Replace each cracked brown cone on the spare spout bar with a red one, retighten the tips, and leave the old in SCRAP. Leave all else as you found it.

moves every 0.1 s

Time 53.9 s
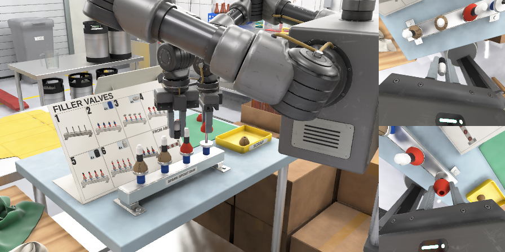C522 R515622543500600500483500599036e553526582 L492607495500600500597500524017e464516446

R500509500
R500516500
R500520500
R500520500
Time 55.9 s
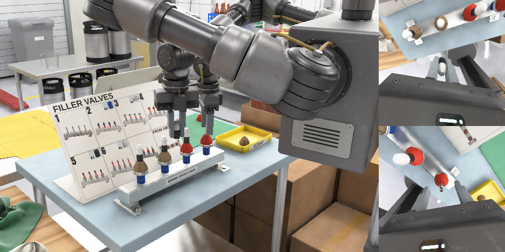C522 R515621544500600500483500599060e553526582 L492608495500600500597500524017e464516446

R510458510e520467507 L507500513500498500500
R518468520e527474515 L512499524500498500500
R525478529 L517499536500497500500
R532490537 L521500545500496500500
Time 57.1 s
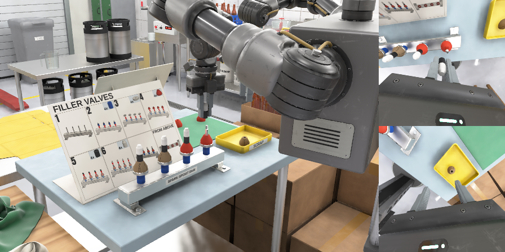C522 R553608585500600499483500599062e602517608 L513610541500600499591501542017e492520485

R528500530 L506514513501491500500
R519500521 L502514506501490500500
R511499512 L500513501501491500500
R504499505 L499509500500494500500
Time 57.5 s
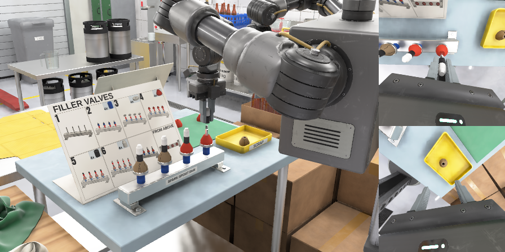C522 R560608593500600500483500599062e615520611 L515615543500600500585500553017e494526489

L499505499500497500500
R500500500 L500502500
hold
hold
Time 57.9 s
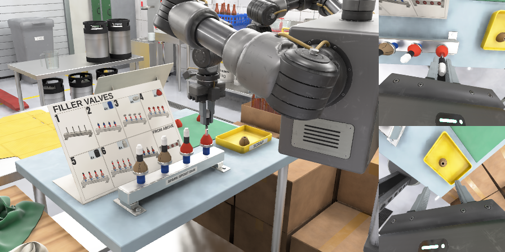C522 R560608593500600500483500599062e615520611 L514616543500600500584500555017e494527489

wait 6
L500501500
L500503500
L500504500
L500505499
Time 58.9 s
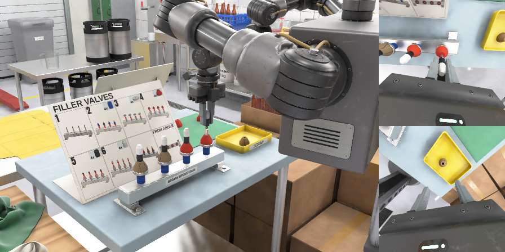C522 R560608593500600500483500599062e615520611 L514617543500600500584500555017e494528489

L500505499
L500505499
L500505500
L501505500
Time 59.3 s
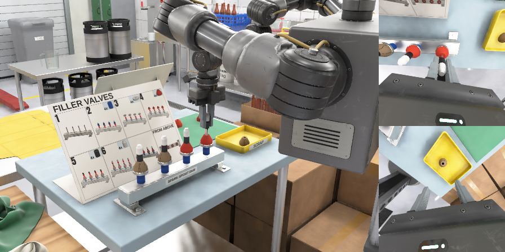C522 R560608593500600500483500599062e615520611 L514620543500600500584500555017e494530490

L500505500
L500505500
L500505500
L500505500
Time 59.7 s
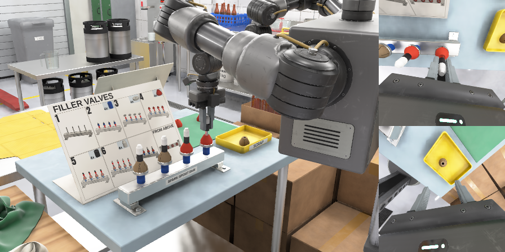C522 R560608593500600500483500599062e615520611 L514622543500600500584500555017e494531490

L500505500
L500505500
L500505499
L500505499
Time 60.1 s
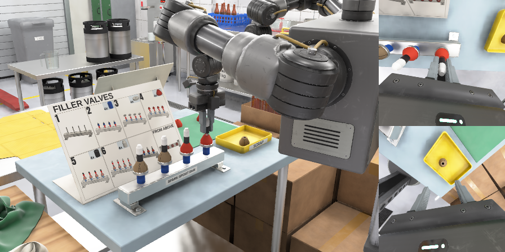C522 R560608593500600500483500599062e615520611 L515624543500600500584500554017e493533490

L500505500
L500505500
L500504500
L500500499
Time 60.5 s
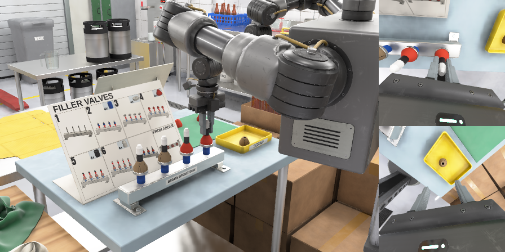C522 R560608593500600500483500599062e615520611 L515625543500600500584500555017e493534490

hold
hold
hold
hold
hold
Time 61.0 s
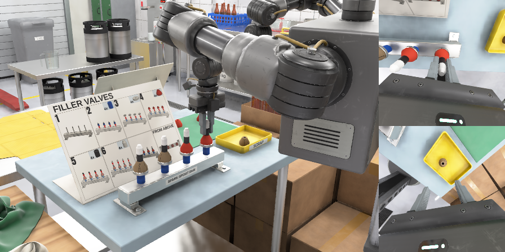C522 R560608593500600500483500599062e615520611 L515625543500600500584500555017e493534490

L500500499500509500506
L500500499500521500500
L500500499500537500500
L500500499500550500500e506486501
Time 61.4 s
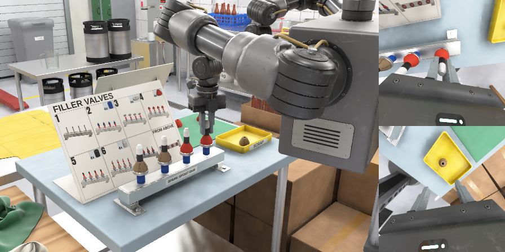C522 R560608593500600500483500599062e615520611 L515625543500600500593500537017e494532490

L500500499500556500500
L500500499500556500500
L499500499500557500500
L499500499500558500500e505492501
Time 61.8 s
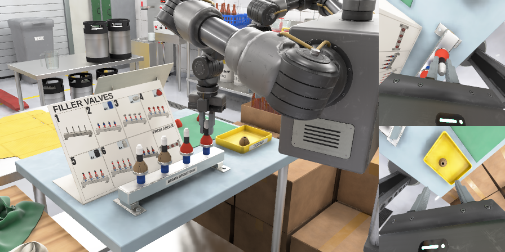C522 R560608593500600500483500599062e615520611 L515625543500600500592500460017e497526491

L499500499500556500500e502498501
L499500499500557500500e499502500
L499500499500556500500
L499500500500557500500e501500501
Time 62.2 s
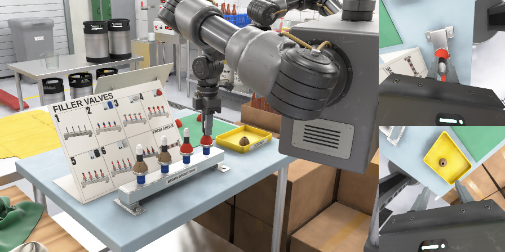C522 R560608593500600500483500599062e615520611 L515625543500600500524500403017e497525491

L499500500500557500500e499502500
L499500500500556500500e500500500
L499500500500557500500e500500500
L499500500500557500500e499502500
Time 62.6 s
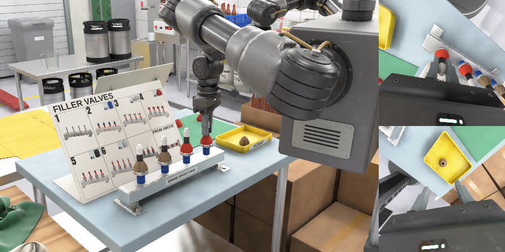C522 R560608593500600500483500599062e615520611 L515625543500600500445500416017e497526491

L499500500500557500500e500500500
L499500500500557500500e501500501
L499500501500557500500e500500500
L499500501500557500500e501501501
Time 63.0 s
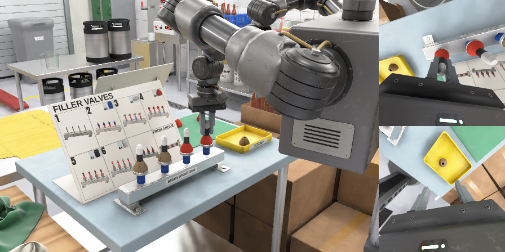C522 R560608593500600500483500599062e615520611 L515625543500600500402500482017e497526491

L499500501500557500500e501501501
L499500501500557500500e500500500
L500500501500557500500e502499501
L500500501500556500500e501501501
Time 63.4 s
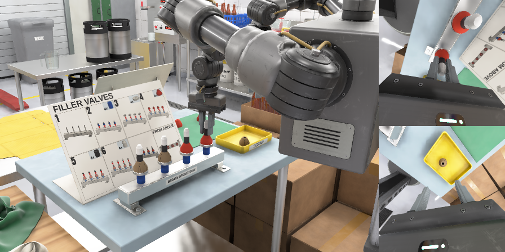C522 R560608593500600500483500599062e615520611 L514625543500600500420500560017e497526491

L500500501500557500500e500501500
L500500500500557500500e502498501
L500500500500557500500e501500501
L500500500500557500500
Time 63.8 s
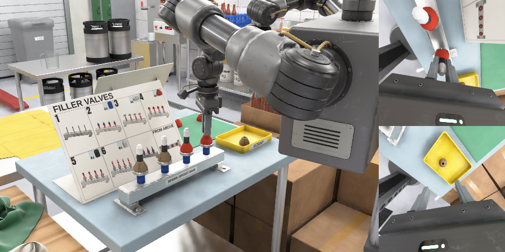C522 R560608593500600500483500599062e615520611 L514625543500600500479500598017e497526491

L500501500500557500500
L500501500500553500500
L500501500500535500500
hold
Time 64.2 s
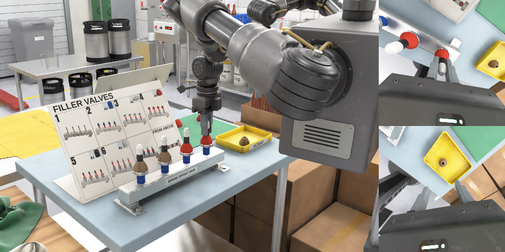C522 R561608593500600500483500599062e615520611 L514625543500600500555500583017e500522492

hold
hold
L500500500500500500500
hold
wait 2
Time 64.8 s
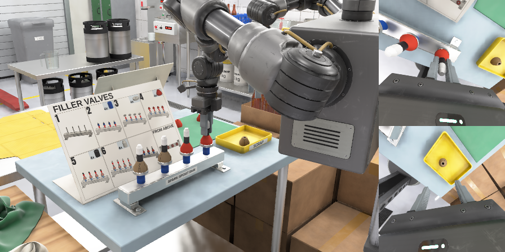C522 R560608593500600500483500599062e615520611 L514625543500600500557500582017e500521492

L500500500500476500515
L500500499500453500509
L500500499500443500500
L500499499500442500500
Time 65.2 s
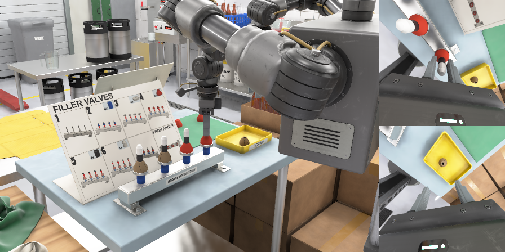C522 R560608593500600500483500599062e615520611 L514625543500600500498500600026e497525491

L500498500500442500500
L500497500500442500500
L500498500500442500500
L500498500500443500500
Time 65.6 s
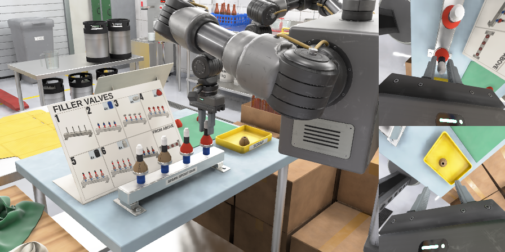C522 R560608593500600500483500599062e615520611 L514624543500600500424500565026e494531490

L500498500500443500500
L500498499500442500500e499503500
L500498499500441501500e502497501
L501497500500442501500e502498501
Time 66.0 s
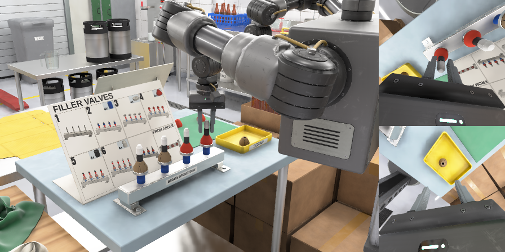C522 R560608593500600500483500599062e615520611 L514624543500600500401500488026e493533490

L501497500500442500500e501497500
L500498500500442500500e501497500
L499498500500442500500e501497500
L500498500500442500500e500500500
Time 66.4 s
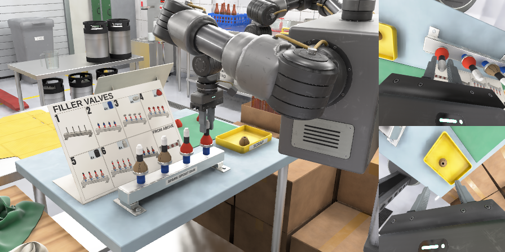C522 R560608593500600500483500599062e615520611 L514623543500600500442500418026e493533490

L500497499500441500500e499499499
L500497499500442500500e501496500
L500497500500442500500
L500498500500442500500e500500500
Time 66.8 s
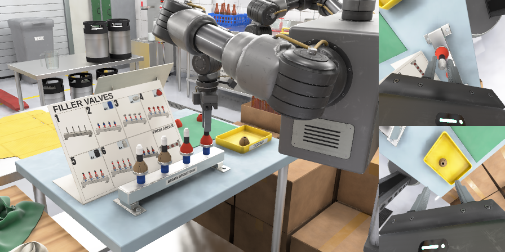C522 R560608593500600500483500599062e615520611 L515622543500600500523500403026e493532490

L500498500500442500500e502494500
L500497500500443500500e502494500
L500498499500442500500e500499500
L500498499500449500485e500499500
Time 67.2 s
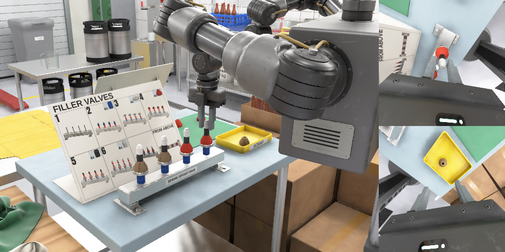C522 R560608593500600500483500599062e615520611 L514621543500600500587500450026e493531490

L500498499500489500500
L500500500500531500500
L499500500500554500500e508484501
L500500500500558500500
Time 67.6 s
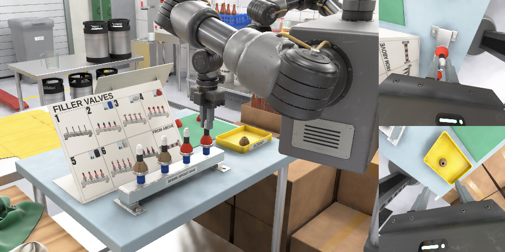C522 R560608593500600500483500599062e615520611 L515620543500600500560500420016e495527490

L500500500500558500500
L500500500500559500500
L500500500500558500500
L500500500500558500500e505493501
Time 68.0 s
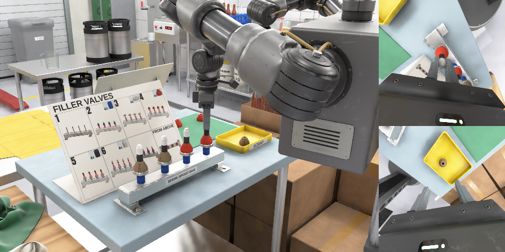C522 R560608593500600500483500599062e615520611 L515621543500600500480500402016e498521490

L500500500500558500500e501498500
L500500500500558500500e498503500
L500500500500558500500
L499500500500558500500e501499500
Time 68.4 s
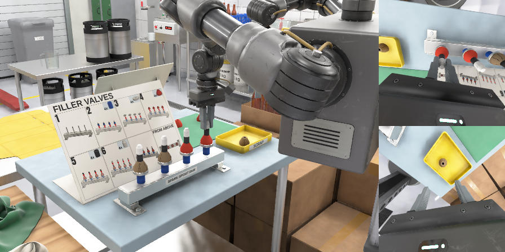C522 R560608593500600500483500599062e615520611 L515621543500600500414500449016e499521490

L499500500500558500500e498503500
L499500500500558500500
L499500500500559500500e501498500
L499500500500559500500e499502500
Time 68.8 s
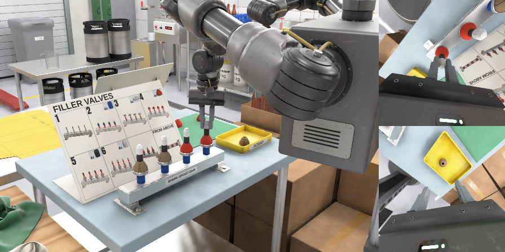C522 R560608593500600500483500599062e615520611 L515621543500600500405500530016e499521490

L499500500500557500500e497503499
L499500500500557500500e501499500
L499500500500559500500e501499500
L499500500500558500500e499501500
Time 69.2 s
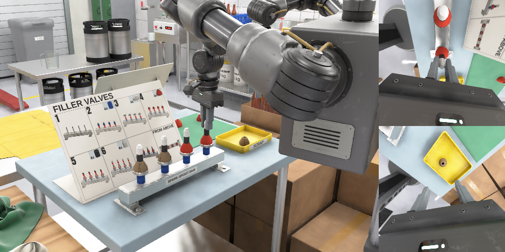C522 R560608593500600500483500599062e615520611 L515621543500600500458500591016e499521490

L499500500500558500500e500499500
L499500500500558500500
L499500500500558500500
L499500500500555500500
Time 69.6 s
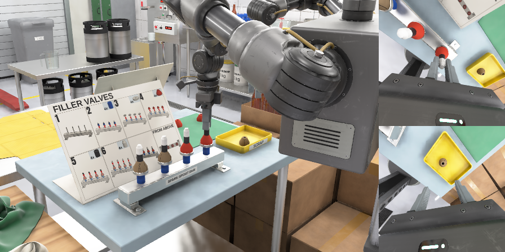C522 R560608593500600500483500599062e615520611 L515621543500600500538500593016e500519490

L499500500499535500500
L499500500500514500500
hold
hold
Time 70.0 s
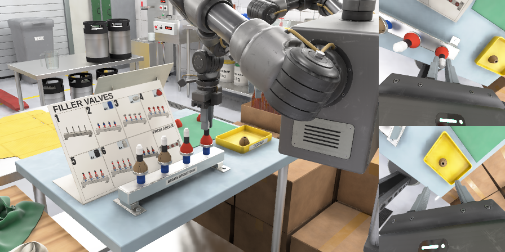C522 R560608593500600500483500599062e615520611 L515621543500600500557500582016e502516491

L499500500500477500515
L499500500500453500509
L499500500500442500500
L500500500500442500500
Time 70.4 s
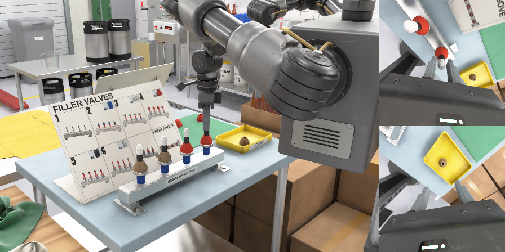C522 R560608593500600500483500599062e615520611 L514621543500600500508500600025e499520490

L501500500500442500500
L501500500500442500500
L500500499500442501500
L500500499500442500500
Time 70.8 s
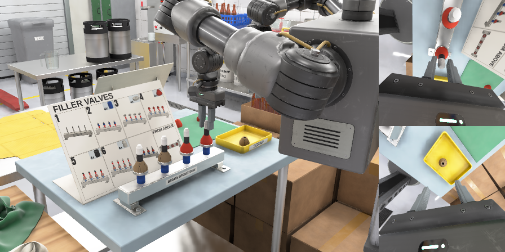C522 R560608593500600500483500599062e615520611 L514621543500600500424500565025e495526490

L500500500500443500500
L500500500500442500500
L500500500500442500500e499506501
L500500500500442500500e502498501
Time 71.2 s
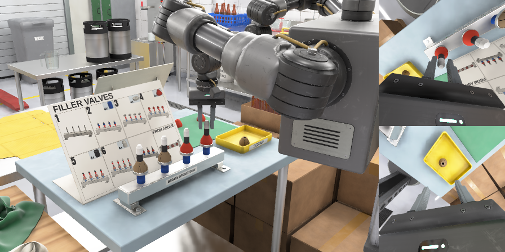C522 R560608593500600500483500599062e615520611 L514621543500600500401500487025e493531489

L501499500500442501500e502498501
L501500499500442501500e502498501
L500500499500442500500e500500500
L500500499500442500500e500500500
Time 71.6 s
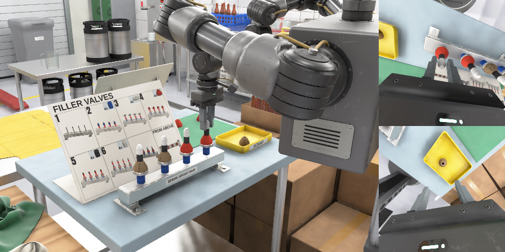C522 R560608593500600500483500599062e615520611 L515621543500600500443500418025e493531490

L500499500500442500500e500500500
L500500500500443500500e500500500
L500500500500442500500e500500500
L500500500500442500500e500500500
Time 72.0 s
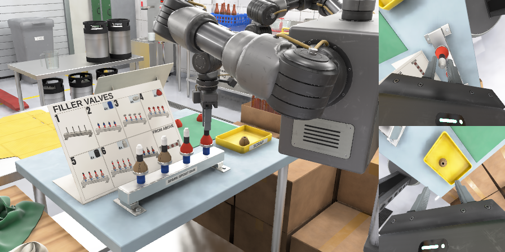C522 R560608593500600500483500599062e615520611 L515620543500600500522500403025e493531490

L500500499500442500500e500499500
L500500499500442500500e500500500
L500499500500442500500e500500500
L500499500500450500486e502498501
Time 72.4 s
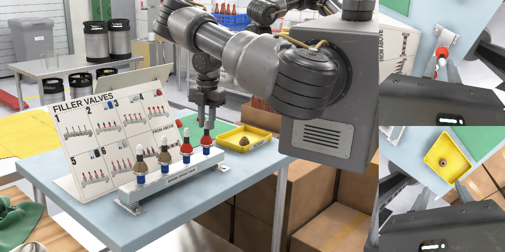C522 R560608593500600500483500599062e615520611 L515620543500600500586500450025e493531490

L500500500500488500500e504490500
L500500499500530500500
L499499500500553500500
L499499500500559500500
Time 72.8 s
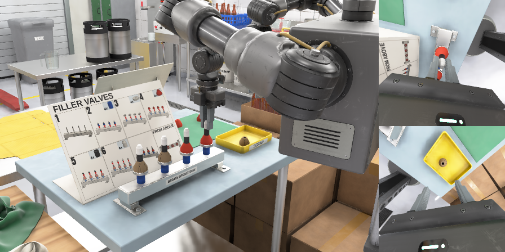C522 R560608593500600500483500599062e615520611 L515621543500600500560500420016e495526490

L499499500500559500494e509483501
L499499500500559500500
L499499500500558500500e505491500
L499499500500558500500e501499500
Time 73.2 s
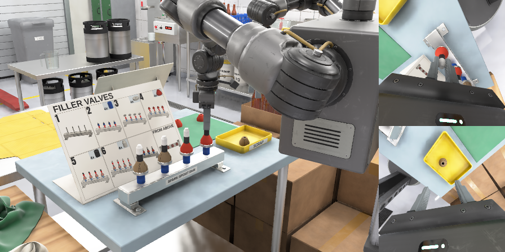C522 R561608593500600500483500599062e615520611 L515621543500600500480500402016e498521490

L499499500500558500500e501499500
L499499500500558500500e501498500
L499499500500558500500e499501500
L499499500500558500500
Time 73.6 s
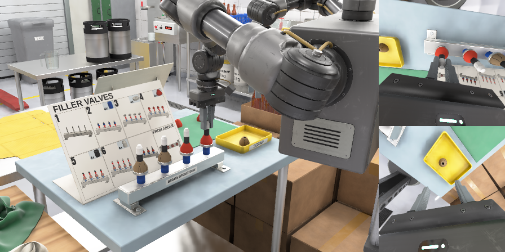C522 R560608593500600500483500599062e615520611 L515621543500600500414500448016e498521490

L499499500500558500500e501498500
L499499500500559500500e499502500
L499499500500558500500e497503499
L499499500500559500500
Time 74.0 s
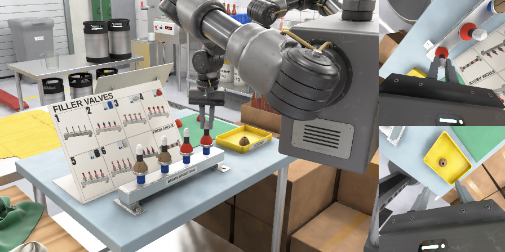C522 R560608593500600500483500599062e615520611 L515621543500600500404500529016e498522490

L500499500500558500500e501499500
L500499500500558500500e499502500
L500499500500558500500e500500500
L500499500500559500500e502498501
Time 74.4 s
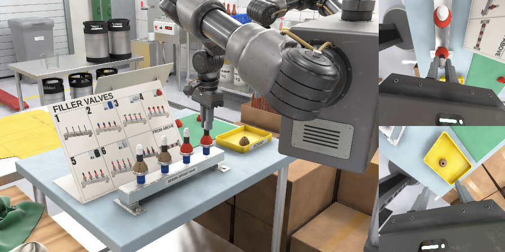C522 R560608593500600500483500599062e615520611 L515621543500600500457500591016e498521490

L500499500500558500500e500500500
L500499500499558500500e501498500
L500499500499558500500
L500499500499555500500
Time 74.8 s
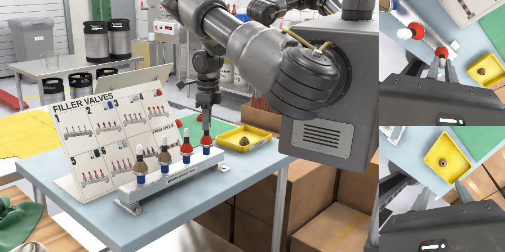C522 R560608593500600500483500599062e615520611 L515621543500600500539500592016e499520490

L500499500500535500500
hold
L500499500500502500500
hold
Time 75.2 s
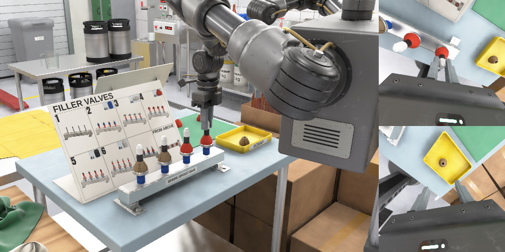C522 R560608593500600500483500599062e615520611 L515621543500600500557500582016e501518491

L500499500500496500514
L500499500500478500510
L500499500500458500500
L500499499500447500500
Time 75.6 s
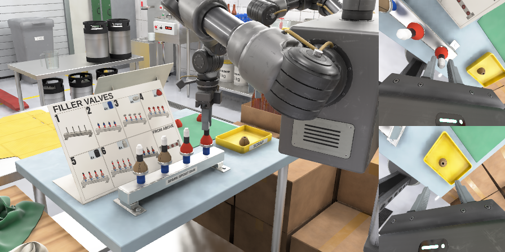C522 R560608593500600500483500599062e615520611 L515620543500600500520500598026e499520490

L500500499500445500500
L500500499500445500500
L500500500500444500500
L500500500500445500500
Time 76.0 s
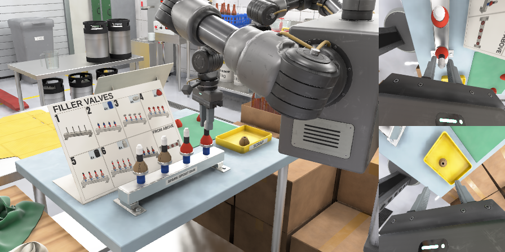C522 R560608593500600500483500599062e615520611 L514620543500600500453500588026e495526490

L500500500500445500500
L500500499500445500500
L500500499500445500500e498505500
L500500500500444501500
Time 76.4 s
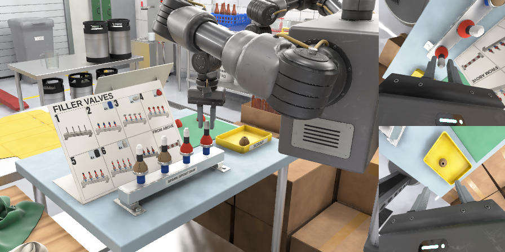C522 R560608593500600500483500599062e615520611 L514621543500600500402500519026e493530489

L500499500500445501500e502499501
L501499500500445500500e500501500
L500499499500445500500e501497500
L500500499500444500500e501497500
